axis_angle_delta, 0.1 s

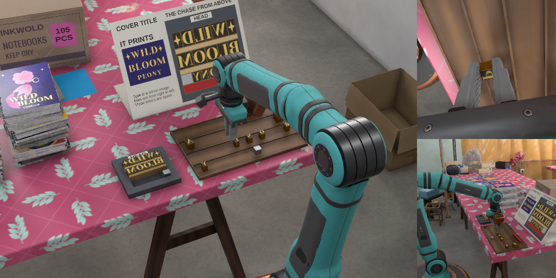R 489 5 73, 0 -1 -100, 100 0 0, 16. Camera -857 647 1378, 69 -29 -66, -40 -92 -1

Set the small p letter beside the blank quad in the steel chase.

position: -0.8 7.2 0.0; rotation: 0.70 0.07 0.71 0.7; gripper: 1.2
